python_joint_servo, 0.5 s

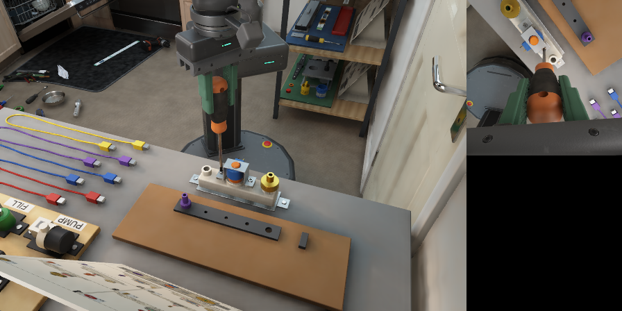R joints 17 42 67 0 71 146, 590 -231 209, -1 0 -100, 29 -96 0, 31. Torso joints 470. Camera 1055 -367 527, -70 24 -67, 33 94 0
arm.servo_j([0.295, 0.741, 1.174, -0.006, 1.236, 2.555])
arm.gripper.move(0.031)
torso.move(0.470)

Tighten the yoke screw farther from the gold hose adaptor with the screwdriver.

arm.servo_j([0.296, 0.744, 1.177, -0.003, 1.232, 2.753])
arm.gripper.move(0.022)
